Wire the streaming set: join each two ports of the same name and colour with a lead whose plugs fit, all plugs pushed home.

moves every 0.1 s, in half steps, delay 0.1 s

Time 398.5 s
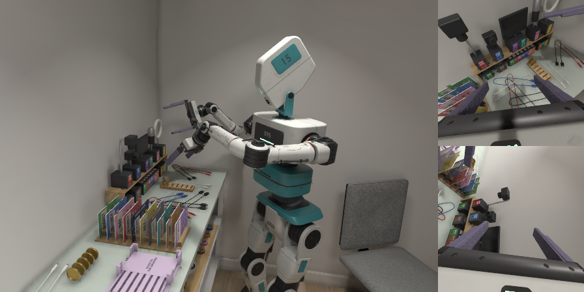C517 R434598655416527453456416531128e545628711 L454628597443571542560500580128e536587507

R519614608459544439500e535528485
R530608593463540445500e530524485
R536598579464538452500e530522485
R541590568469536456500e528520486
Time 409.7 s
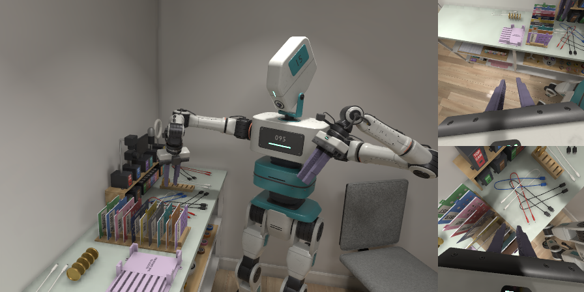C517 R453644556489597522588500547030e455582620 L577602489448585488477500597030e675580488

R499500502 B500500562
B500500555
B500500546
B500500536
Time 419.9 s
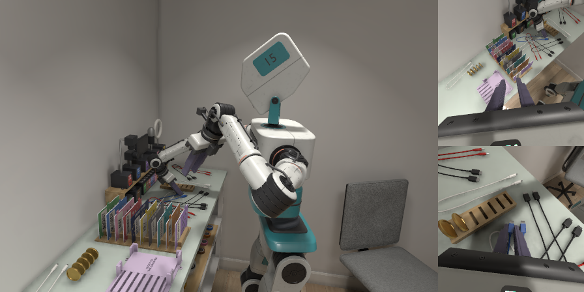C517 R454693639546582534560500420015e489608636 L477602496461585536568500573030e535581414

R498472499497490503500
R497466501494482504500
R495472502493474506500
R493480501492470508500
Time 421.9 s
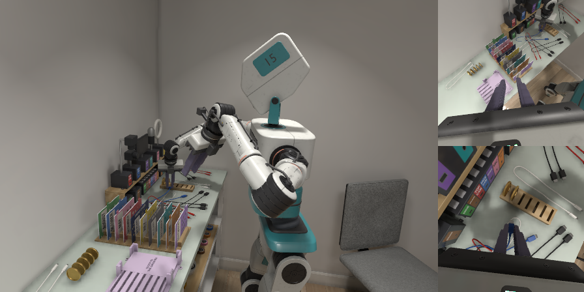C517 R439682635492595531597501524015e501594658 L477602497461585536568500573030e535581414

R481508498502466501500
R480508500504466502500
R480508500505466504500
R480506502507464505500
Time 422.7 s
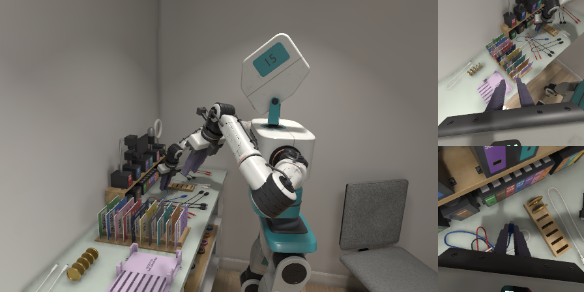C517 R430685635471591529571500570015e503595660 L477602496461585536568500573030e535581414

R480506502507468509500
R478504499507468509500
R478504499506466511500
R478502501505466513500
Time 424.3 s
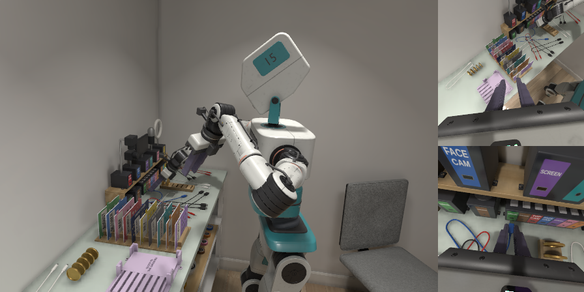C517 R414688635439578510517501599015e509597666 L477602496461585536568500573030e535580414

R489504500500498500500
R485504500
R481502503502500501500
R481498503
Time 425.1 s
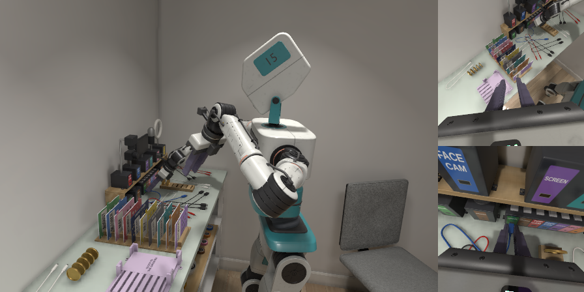C517 R410688636439578510516500599015e506597663 L478602496461585536568500573030e535580414

R466492509501500507500
R480494507
R489496504500500504500
R497498501499500502500
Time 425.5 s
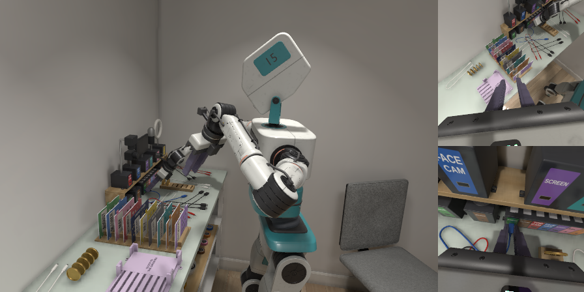C517 R409688636439578510516500599015e506597663 L478602496461585536568500573030e535580414

R505500498500500500500
R507502499
hold
hold
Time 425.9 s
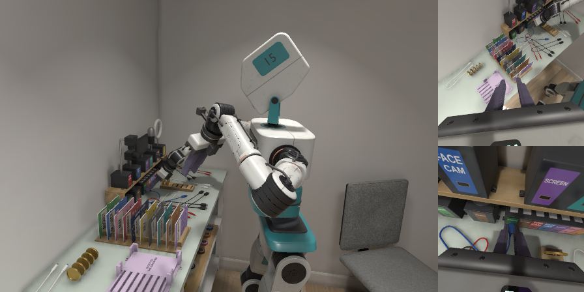C517 R409688636438578510516500599015e507598663 L477602496461585536568500573030e535580414

R503500499501500498510
R503498499501500498505
R507492499
R515482496
R532462492500498500500
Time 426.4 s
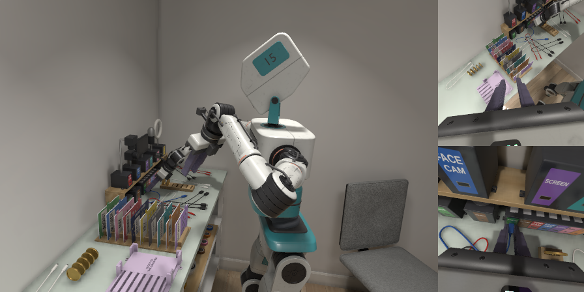C517 R409688636439578510516500599015e506597663 L477602497461585536568500573030e535580414

R539450491500494500500e529468528
R543452481500486496500e535466530
R542454472499478493500e534472528
R540458463499472491500
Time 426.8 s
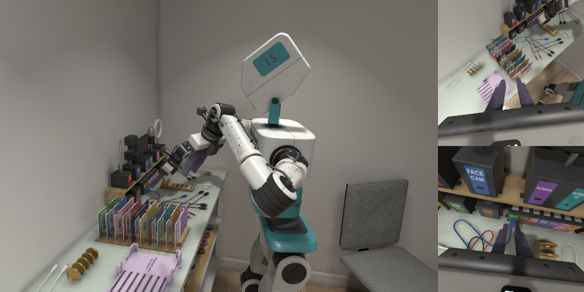C517 R417679633439579507510500599020e513592669 L477602496461585536568500573030e535581414

R536462452499468491505
R531470444499466491500
R526474439501466492508
R521480435501466494500
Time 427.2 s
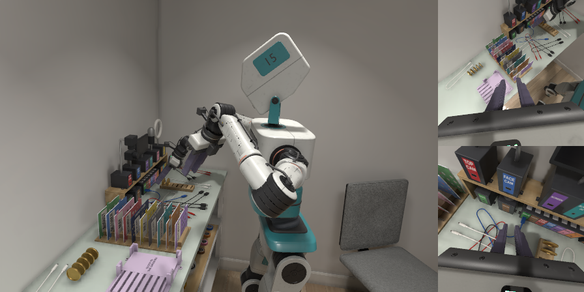C517 R425670623444583493487500599020e518587672 L477602496461585536568500573030e535580414

R517486431501466494507
R513492429502466496500e477488483
R509496428501466498500e472490479
R507504427498466499500e474494480
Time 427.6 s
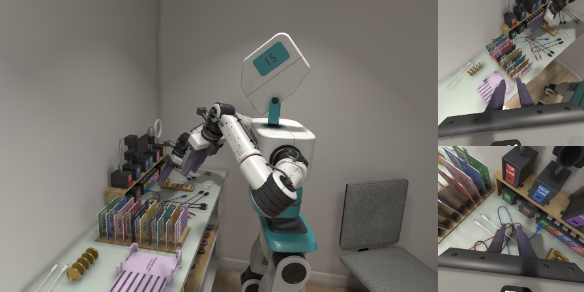C517 R429667608451585480462500592030e515585670 L477602496461585536568500573030e535580414

R504512430498466499500
R498522434499466502500
R497530436498464504500
R496540444497464503500
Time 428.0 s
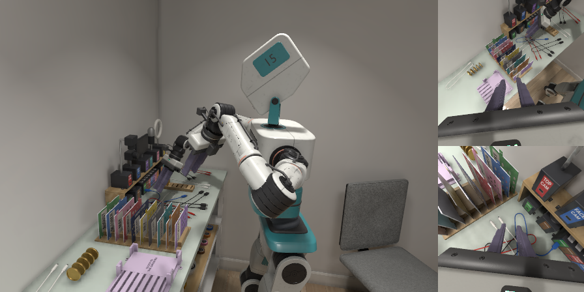C517 R430669593458585468439500579030e508585665 L477602496461585536568500573030e535581414

R490546452497466503500
R487556464497470503500
R487562475497476503500
R488552486497484503500
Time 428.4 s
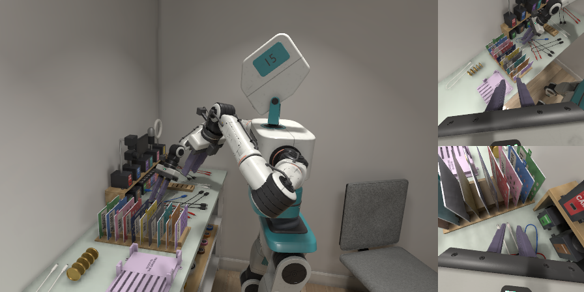C517 R428681581467583455420501560030e500595657 L477602496461585536568500573030e535581414

R492536494
R494518499
Re497494497
hold
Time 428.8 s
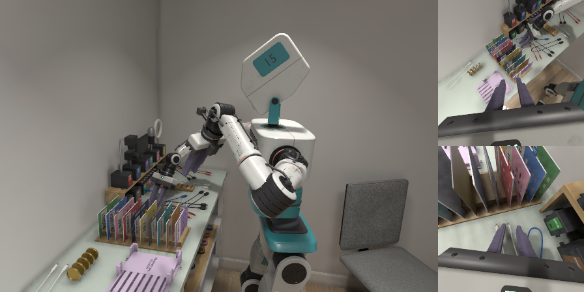C517 R426688580469582452417501556030e499599655 L477602496461585536568500573030e535581414

hold
hold
R500500500500498500500e508520506
Re514540508
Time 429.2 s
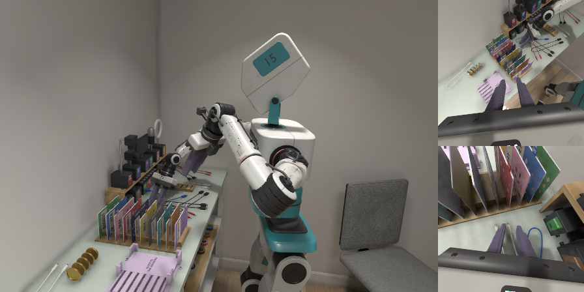C517 R426688580469582452417500556030e500600656 L477602496461585536568500573030e535581414

Re519544511
R500500500e517548505
Re518546503
Re517546501
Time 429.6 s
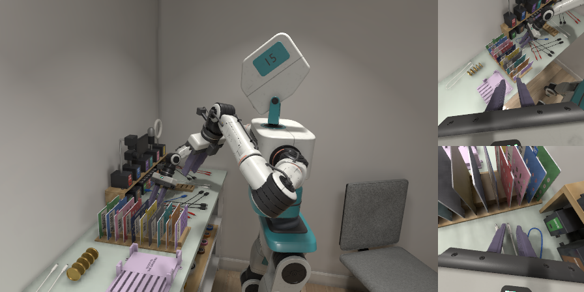C517 R426688580469582452416501555030e503610657 L477602496461585536568500573030e535580414

Re518546499
Re518548494
Re517548490
Re518548488
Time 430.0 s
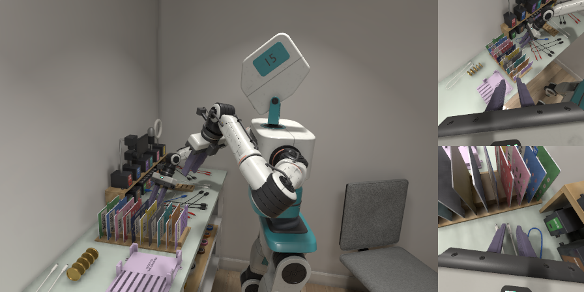C517 R426688580469582452416501555030e506618656 L477602496461585536568500573030e535581414

Re517548486
Re517548481
Re517548477
Re518548473
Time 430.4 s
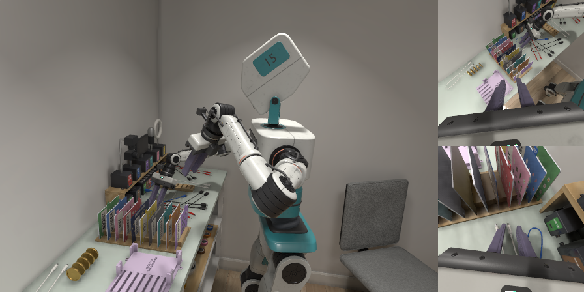C517 R426688580469582452416501555030e510628653 L477602496461585536568500573030e535581414

Re516548468
Re516548463
Re515546461
Re514544456
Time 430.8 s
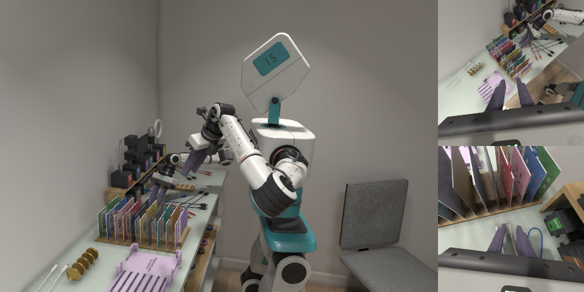C517 R426688580469582452416501555030e514639646 L477602496461585536568500573030e535580414

Re512542451
Re512540446
Re508528456
hold
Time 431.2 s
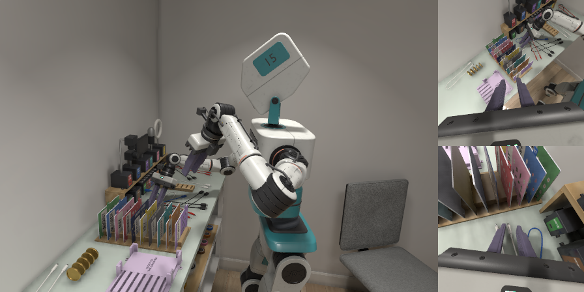C517 R427688580469582452417501555030e517650634 L477602496461585536568500573030e535581414

hold
hold
hold
R500498500500496500497
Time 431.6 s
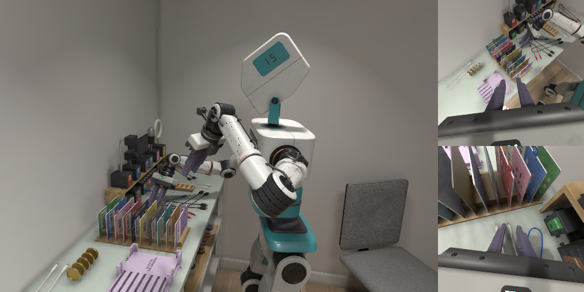C517 R426688580469582452417501555030e517650633 L477602496461585536568500573030e535580414

R500498500500490500494
R501500498500480500500
R501500498500474500492
R501498498500470500500
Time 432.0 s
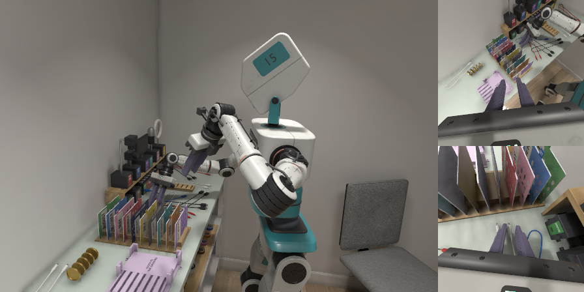C517 R426688580474582449411500546022e515648633 L477602496461585536568500573030e535581414

R501498498500468500500
R501498498499470502500
R500500500501472503500
R502500501502478501500
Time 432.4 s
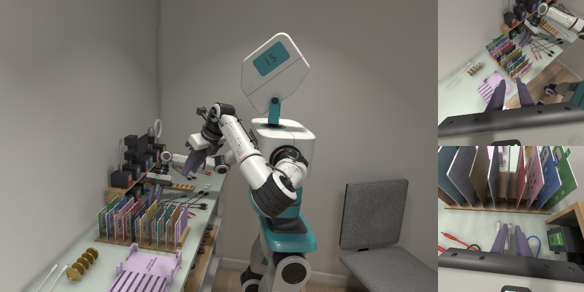C517 R427688580486582444403500524022e509644633 L477602496461585536568500573030e535581414

R500498500500486500497
R500500500500494500497
R500500500500498500497
hold
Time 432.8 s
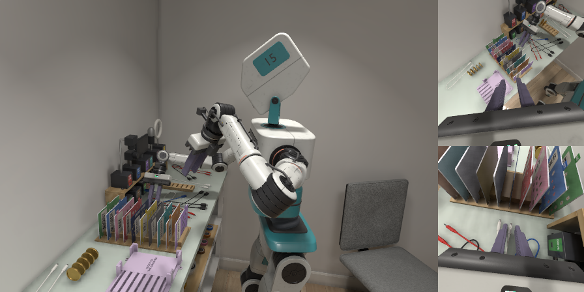C517 R427688580491582444401500515019e506641632 L477602496461585536568500573030e535581414

hold
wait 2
R500502500500502500500
R500506500500504500500
R500508500500506500500
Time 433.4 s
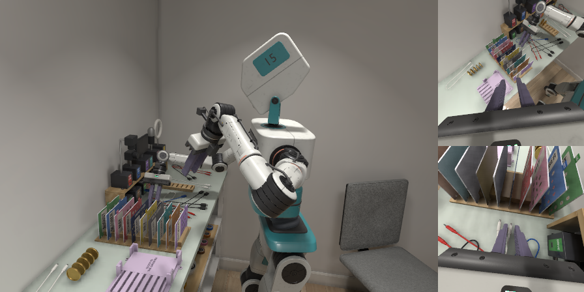C517 R427688580490582444401499516019e506641632 L477602496461585536568500573030e535581414

R500510500500506500500
R502510501500506500500
R501508498500506500500
R501508498
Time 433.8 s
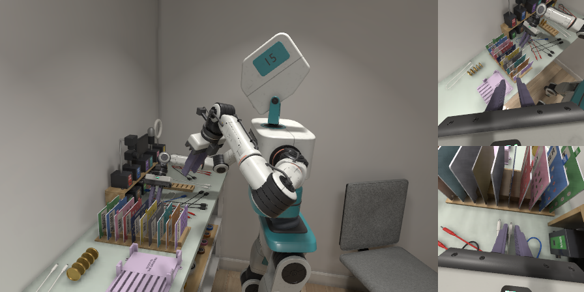C517 R427690580488582444402499521019e508643632 L477602496461585536568500573030e535581414

R500508500
R500508500
R500506500
R500506500
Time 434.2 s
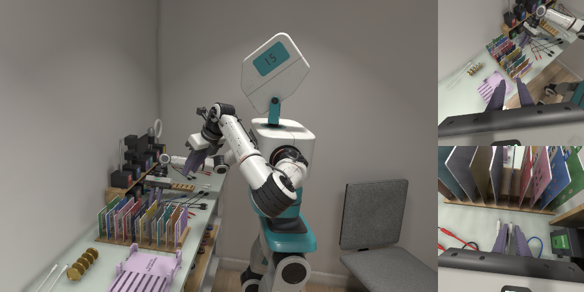C517 R427691579488582444402500521019e508643632 L477602496461585536568500573030e535581414

R500506500
R500506500
R500506500
R500508500
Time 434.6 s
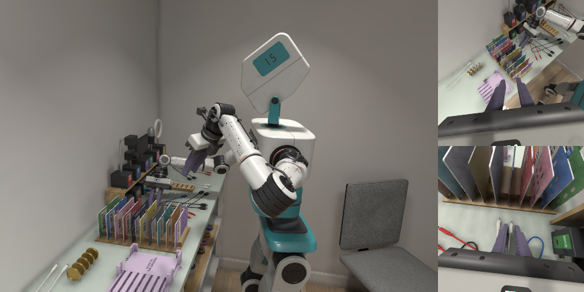C517 R427693580488582444402500521019e509643631 L477602496461585536568500573030e535581414

R500508500
R500512500
R500502500
hold
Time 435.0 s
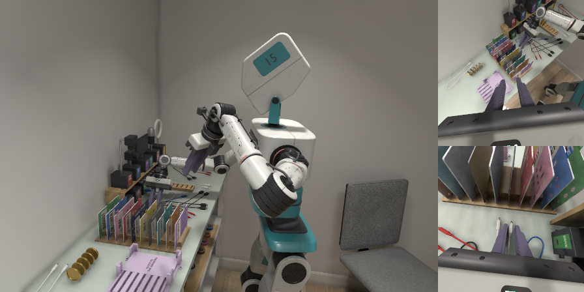C517 R427693580488582444402499521019e509643631 L477602496461585536568500573030e535580414

hold
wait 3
R500500500500500500481
hold
hold
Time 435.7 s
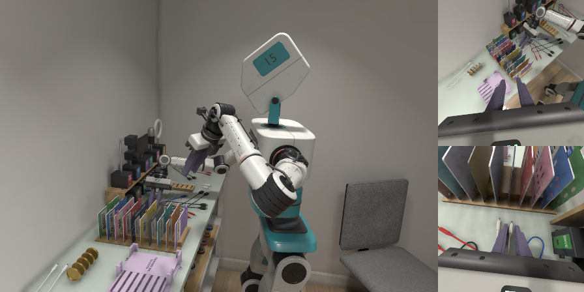C517 R427693580488582444402500521019e508643631 L477602496461585536568500573030e535581414

hold
hold
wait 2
R502490501500502500500
R505478504498504499500
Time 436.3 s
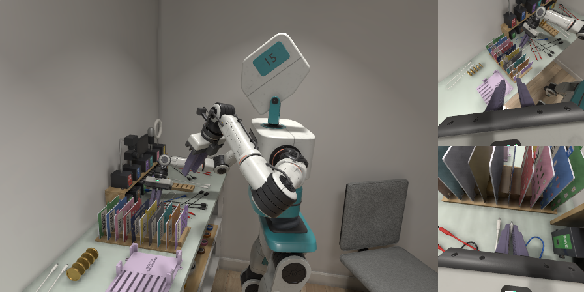C517 R427693580488582444402500521009e509643631 L477602496461585536568500573030e535581414

R513458514497510501500
R524442525495518502500
R533432536493524501500
R535426541491526501500
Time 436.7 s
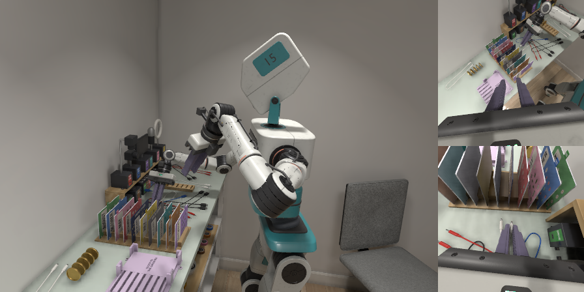C517 R431682584480580444405499532009e516646639 L477602496461585536568500573030e535581414

R536428544490526502500
R538432549492528503500
R540436554492528503500
R539442560492528503500
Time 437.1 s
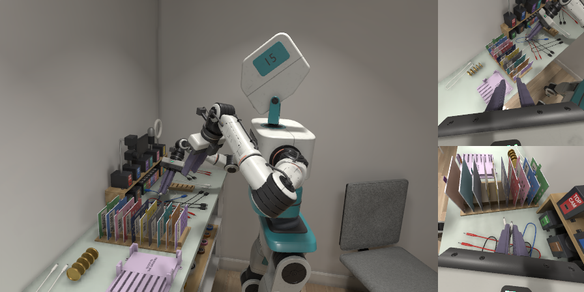C517 R438668593468577445413499549009e526647647 L477602496461585536568500573030e535581414

R537450566492528503500e560502532
R537454570492528503500e562502527
R537458577493528506500e566502524
R535462580495528507500e566502518
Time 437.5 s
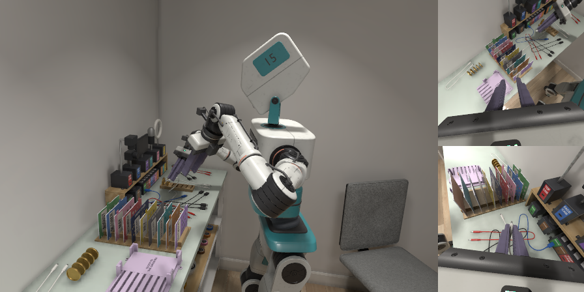C517 R446656607454572449426500567009e540647655 L477602496461585536568500573030e535581414

R533466581495528507500e561504509
R532466583495528507500e558504503
R531466585495528507500e551506498
R530466587495528507500e544506493
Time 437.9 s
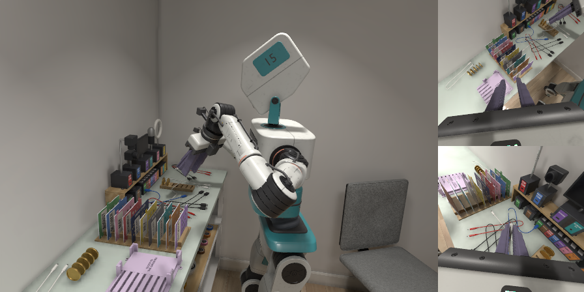C517 R455647627438567459444499583009e557648657 L477602496461585536568500573030e535581414

R528466586495530507500e536506492
R528464588495530507500e527506492
R525460589497530507500e519504495
R523458588497530507500e514500497
